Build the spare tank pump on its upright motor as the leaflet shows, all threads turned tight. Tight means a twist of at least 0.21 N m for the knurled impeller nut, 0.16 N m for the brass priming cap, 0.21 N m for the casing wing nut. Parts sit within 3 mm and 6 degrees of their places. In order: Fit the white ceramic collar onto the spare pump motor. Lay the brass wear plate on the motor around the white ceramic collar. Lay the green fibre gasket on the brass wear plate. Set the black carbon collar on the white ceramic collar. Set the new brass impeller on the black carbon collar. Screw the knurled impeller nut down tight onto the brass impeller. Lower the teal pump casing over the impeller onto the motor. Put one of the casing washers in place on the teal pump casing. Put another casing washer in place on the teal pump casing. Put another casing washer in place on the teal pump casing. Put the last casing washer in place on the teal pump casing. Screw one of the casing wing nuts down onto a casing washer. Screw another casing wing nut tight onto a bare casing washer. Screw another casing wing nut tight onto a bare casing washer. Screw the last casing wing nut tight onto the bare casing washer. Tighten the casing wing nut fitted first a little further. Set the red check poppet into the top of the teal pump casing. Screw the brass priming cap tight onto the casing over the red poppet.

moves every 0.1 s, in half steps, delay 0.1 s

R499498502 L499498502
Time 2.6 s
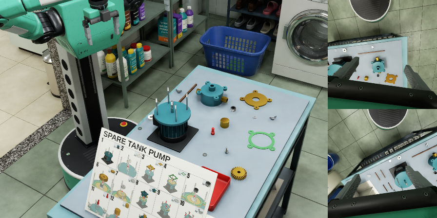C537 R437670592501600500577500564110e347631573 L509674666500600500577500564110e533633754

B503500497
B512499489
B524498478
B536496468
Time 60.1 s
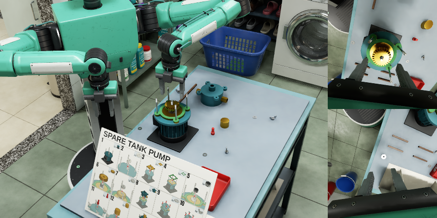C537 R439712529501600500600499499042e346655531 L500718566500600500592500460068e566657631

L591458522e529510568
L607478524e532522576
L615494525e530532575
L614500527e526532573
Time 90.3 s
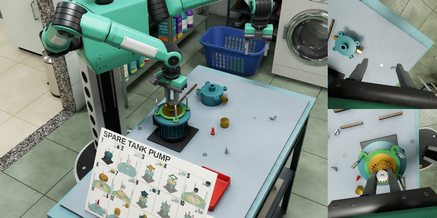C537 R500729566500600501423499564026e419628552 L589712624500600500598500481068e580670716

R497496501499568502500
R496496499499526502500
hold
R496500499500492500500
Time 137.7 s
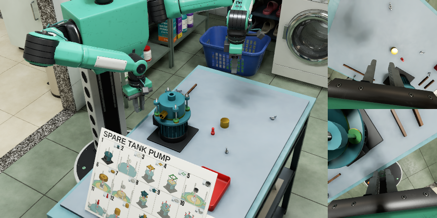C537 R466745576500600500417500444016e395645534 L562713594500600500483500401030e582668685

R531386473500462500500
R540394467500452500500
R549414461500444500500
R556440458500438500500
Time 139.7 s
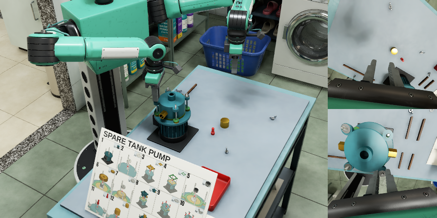C537 R484720562499600499476499403016e398646534 L562713594500600500483500401030e582668685

hold
R497510501
R497520501500500500514
R497516501
hold
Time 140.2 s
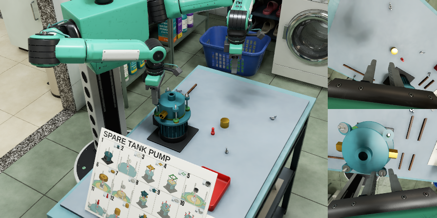C537 R484723562499600499476499403030e399647534 L562713594500600500483500401030e582668685

hold
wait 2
R497472501
R499446497500500500540
R506428480500504500540
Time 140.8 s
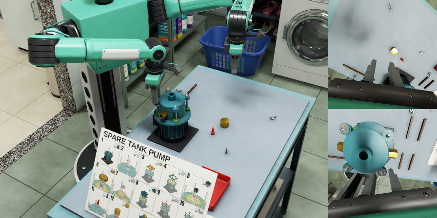C537 R485720562499600499476499403030e399647534 L562713594500600500483500401030e582668685

R514430459500508500540e496478509
R525450428500512500530e505490506
R536476406500516500500
R541506395500520500500
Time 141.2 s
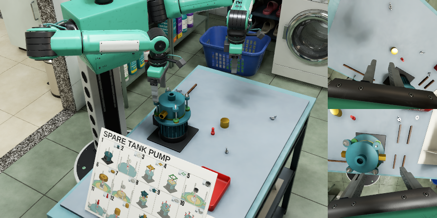C537 R489708551499600500469499405083e398642536 L562713594500600500483500401030e582668685

R542524393498520499500
R539540398498518499500
R536552401498518499500
R534564405498518499500
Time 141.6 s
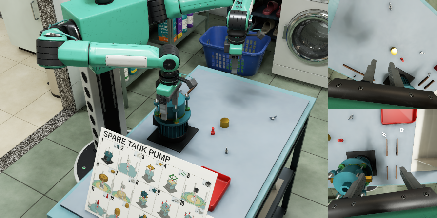C537 R498713529499600500456500410083e404649534 L562713594500600500483500401030e582668685

R534572412498516499500e556554500
R532580418498516499500
R529588426498514499500
R521598437498512499500
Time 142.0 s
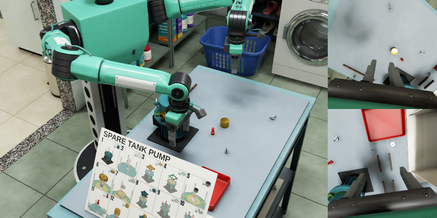C537 R506729510499600500446500416083e415660534 L562713594500600500483500401030e582668685

R518604449498510499500
R511598466498506499500
R506588480
R501564491
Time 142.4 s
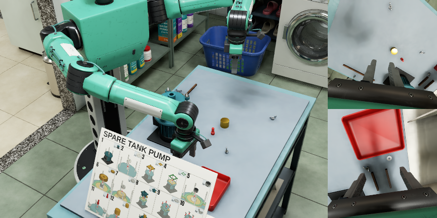C537 R509749500499600500441500419083e424675534 L562713594500600500483500401030e582668685

R498542499498502499500
R497520501
hold
hold
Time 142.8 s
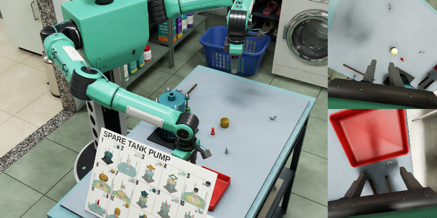C537 R510757499499600500440500420083e426681535 L562713594500600500483500401030e582668685

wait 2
R498522503
R497544505
R497554505
R498546503
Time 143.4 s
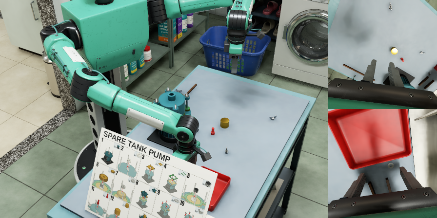C537 R510762500499600500440499420083e426684535 L562713594500600500483500401030e582668685

R498536503
R496526502
R496512499
hold
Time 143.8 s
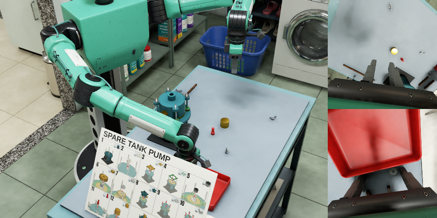C537 R510770500499600500440500420083e428688536 L562713594500600500483500401030e582668685

hold
R496504499499500502460
R496504499499500502460
R494504498499500502460
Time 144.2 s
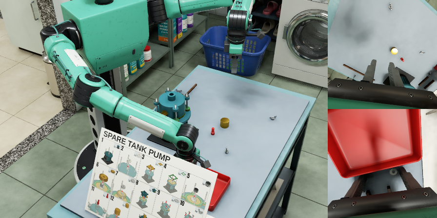C537 R510770500500600500440500420070e428689536 L562713594500600500483500401030e582668685

R492504497499500502461
R492504497
hold
hold
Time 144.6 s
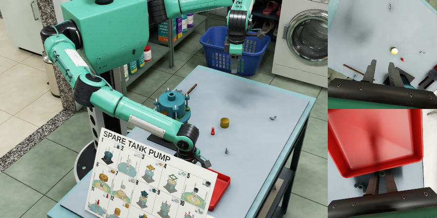C537 R510770500500600500441500419016e428689536 L562713594500600500483500401030e582668685

hold
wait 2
R494480501
R495450504500498500500
R496416517500492500500
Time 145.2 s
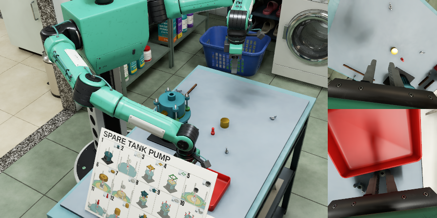C537 R510769500499600500441499420016e427688535 L562713594500600500483500401030e582668685

R492396533500486500500e482430495
R490390549500480500500
R488394557500476500500
R489402565502472501500
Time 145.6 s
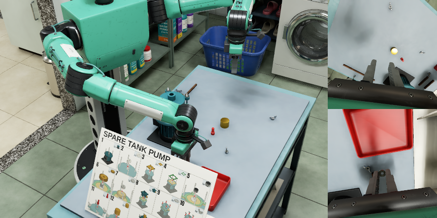C537 R509750506500600499448499414016e422674534 L562713594500600500483500401030e582668685

R488404570502468501500
R486408577502466501500
R485412582503464499500
R484418586503462499500
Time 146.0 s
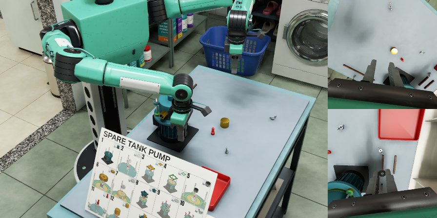C537 R507730520499600499469499405016e416661534 L562713594500600500483500401030e582668685

R485424589500460500500
R485434589500460500500
R485448585502462501500
R487474569502470501500e500482507
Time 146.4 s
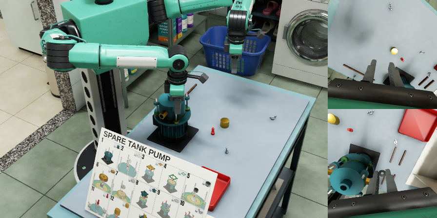C537 R504715539500600499497499400016e411651535 L562713594500600500483500401030e582668685

R490498554500476500500e504492505
R493518532501486498500e506506499
R495526514
R496518502
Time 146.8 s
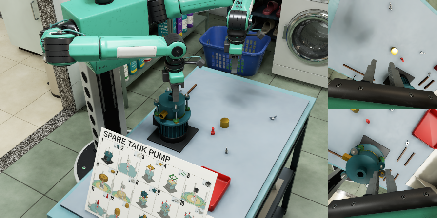C537 R502713551500600499515499401016e411649536 L562713594500600500483500401030e582668685

R497508501500500500500
R497498501
hold
hold
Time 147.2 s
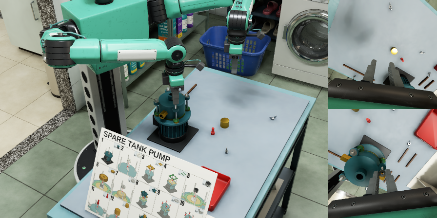C537 R502716551500600499515499401016e411650536 L562713594500600500483500401030e582668685

hold
R497506501
R497512501
R497520501
R497522501
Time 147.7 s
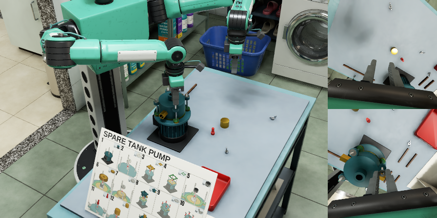C537 R502717551500600499515499401016e411651536 L562713594500600500483500401030e582668685

R496516502
hold
hold
R497498501
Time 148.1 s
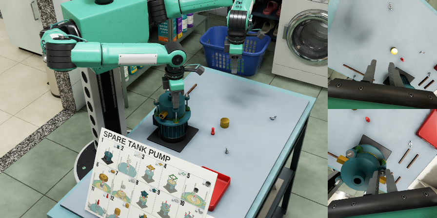C537 R502720551500600499515499401016e411652535 L562713594500600500483500401030e582668685

R497500501
R497510501
R497518501500500500514
R497514501
R497504501
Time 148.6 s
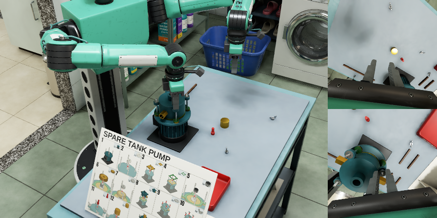C537 R502722551500600499515499401017e412653535 L562713594500600500483500401030e582668685

hold
hold
hold
R497474501
R498448506500496500503
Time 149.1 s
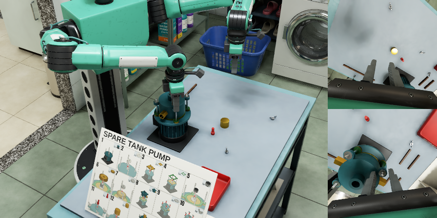C537 R502723551500600499515499401030e412654535 L562713594500600500483500401030e582668685

R499430523500480500500
R499434548500462500500
R501452573500442500500
R504476593500428500500e529492515
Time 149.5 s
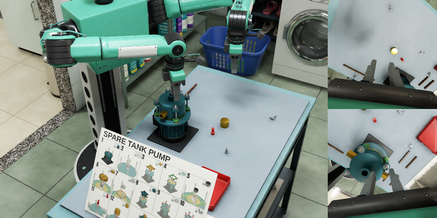C537 R503711555500600499528499404033e412649537 L562713594500600500483500401030e582668685

R506498601502418501500e537504513
R505512603502416501500e543514512
R502524603501416498500e547522513
R503530604501416498500
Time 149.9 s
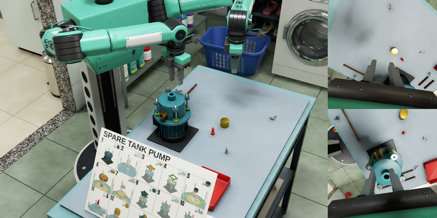C537 R504710576500600499575500434033e419648540 L562713594500600500483500401030e582668685

R503536604500416500500
R503542604502418501500
R503548604502418501500
R502554603503418499500
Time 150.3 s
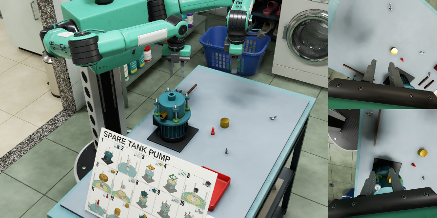C537 R505718597500600499599500490033e430654544 L562713594500600500483500401030e582668685

R501560600501418498500e565540535
R502562599501420498500
R502568596500424500500
R501572590500428500500
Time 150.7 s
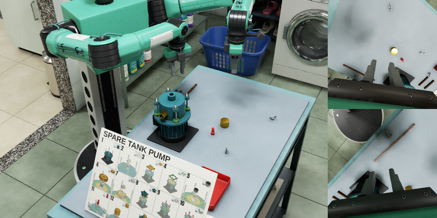C537 R507730619501600500588500547033e444662551 L562713594500600500483500401030e582668685

R500576580501436498500
R501576569501444498500
R501572552501458498500
R499566536500472500500
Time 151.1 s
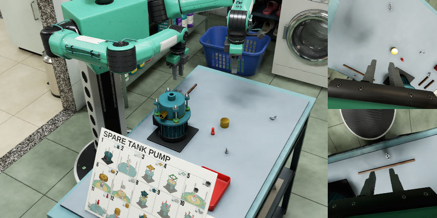C537 R508746636500600500556500583033e456673560 L562713594500600500483500401030e582668685

R498552520500484500500
R497536508
R497518501
hold
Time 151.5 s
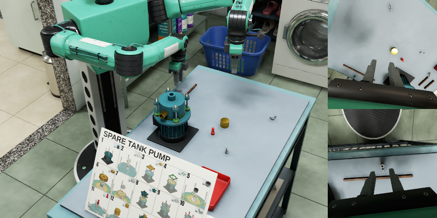C537 R508758641500600500544500590033e460680565 L562713594500600500483500401030e582668685

R497498501
hold
R497502501
R497520501500496500500
R497538501500492500500
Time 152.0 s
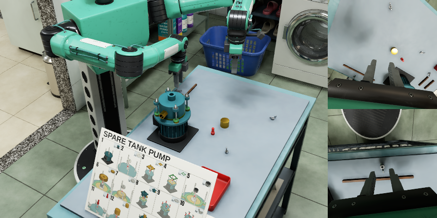C537 R508759641500600500544500590033e461680564 L562713594500600500483500401030e582668685

R497544501
R497540501
R497532501501498498500
R497526501
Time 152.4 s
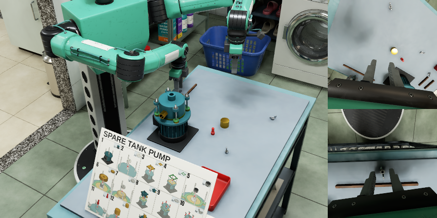C537 R508768641500600500541500591033e461685565 L562713594500600500483500401030e582668685

R497514501500500500500
hold
R497502501500500500474
hold
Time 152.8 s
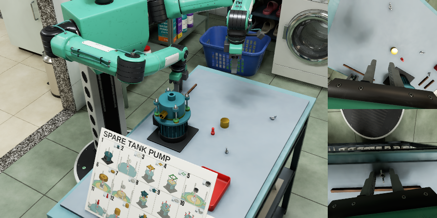C537 R508771641500600500541500591033e462687566 L562713594500600500483500401030e582668685

hold
hold
hold
hold
R497476501
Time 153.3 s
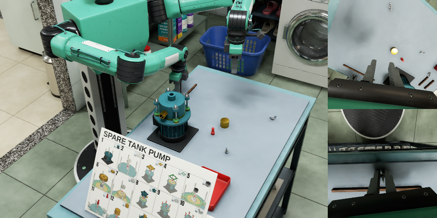C537 R508771640500600500541500591013e462687566 L562713594500600500483500401030e582668685

R497446493501496498500
R492418470500488500500
R486404447500482500500
R484398431500478500500
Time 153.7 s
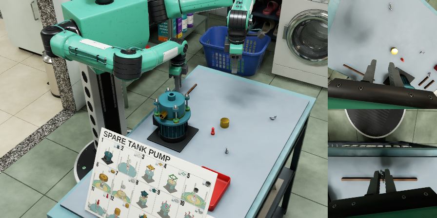C537 R507759636500600500535499594013e459681562 L562713594500600500483500401030e582668685

R485402424500474500500
R482406420499470502500
R482410417499470502500
R480412416499470502500
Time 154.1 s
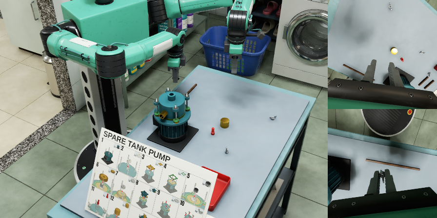C537 R504739620501600501516499599013e447671551 L562713594500600500483500401030e582668685

R480414413500470500500
R480418409500468500500e427470457
R480422406500466500500e430472464
R479428408499466502500
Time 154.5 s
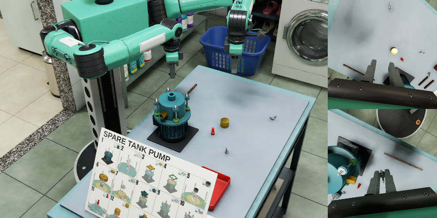C537 R501723604501600501496499600013e432664541 L562713594500600500483500401030e582668685

R479438410499468502500
R483462423498472499500
R484484438498478499500
R489510463500486500500
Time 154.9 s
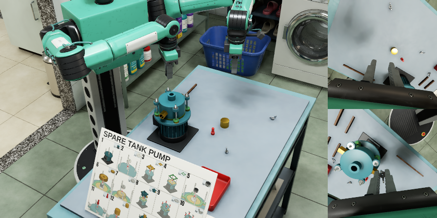C537 R497710584500600501472499596013e419661535 L562713594500600500483500401030e582668685

R496524485500494500500
R498520499
hold
hold
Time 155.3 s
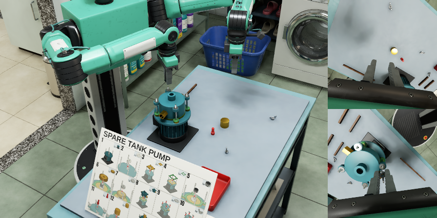C537 R496714580500600501467499595013e416664533 L562713594500600500483500401030e582668685

hold
R496512499
R496524499
R494528501
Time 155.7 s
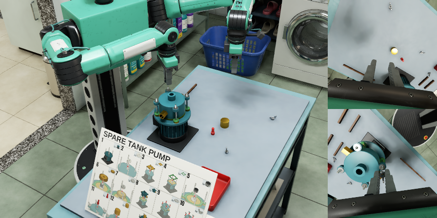C537 R496716580500600501467499595013e416664533 L562713594500600500483500401030e582667685

R494520501
R497516501
R497512501
hold
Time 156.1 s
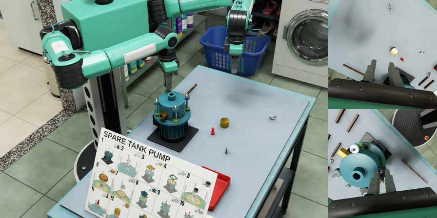C537 R496720580500600501467499595013e416667532 L562713594500600500483500401030e582668685

hold
R497498501
hold
R497500501
R497506501
R497510501500508500500
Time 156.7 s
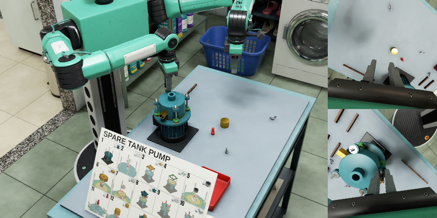C537 R496721580500600501468499595013e416668532 L562713594500600500483500401030e582668685

R497508501500544500500e499492502
R497502501500584500500
R497502501500606500500
R497502501500610500500
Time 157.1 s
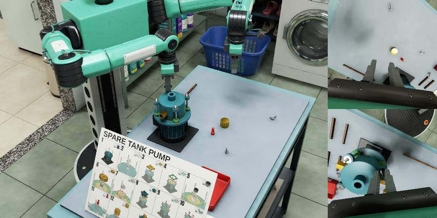C537 R496722580500600501507499600013e416666532 L562713594500600500483500401030e582668685

R497502501500612500500e499478504
R497502501500612500500
R496502499499612502500
R496502499499610502500
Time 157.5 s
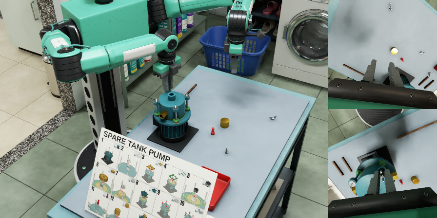C537 R496722580501600500577499564013e415661533 L562713594500600500483500401030e582667685

R496502499500610500500e499474509
R496500499498612499500
R496500499497612501500
R496500499499612502500
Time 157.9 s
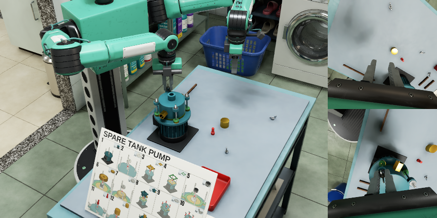C537 R496722580501600500599499489013e415656535 L562713594500600500483500401030e582668685

R496500499500612500500e502472511
R496500499498610499500
R496500499498610499500
R496500502500610500500e504470515
